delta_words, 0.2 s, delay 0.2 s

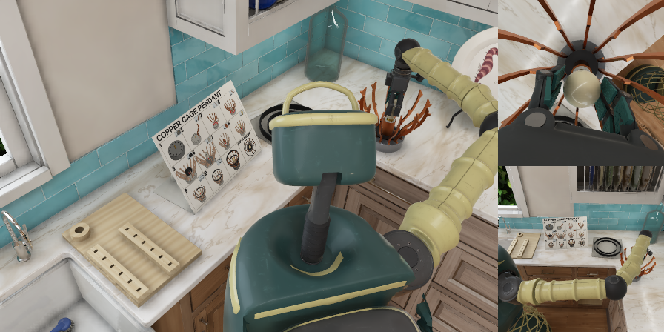R 560 973 1443, 0 100 0, -24 0 -97, 63. Base. Camera 1143, 1 66 75, 100 -1 0

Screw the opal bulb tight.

R right 1 near 1 ccw 17 B500500500
